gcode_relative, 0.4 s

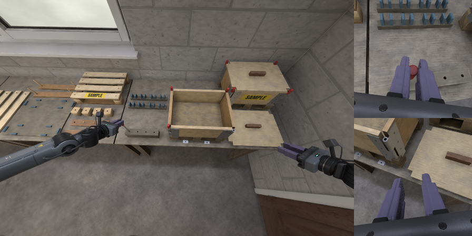R 411 -473 317, 58 41 -71, 57 -82 0, 30. L 501 384 222, 72 -14 -68, -20 -98 0, 15. Base. Head 6 62. Camera 224 7 867, 47 5 -88, 11 -99 0

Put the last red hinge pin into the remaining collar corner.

T2 G91 G1 X1.5 Y-41.3 Z65.1 A0.1 B0.0 C-4.2 S0.0
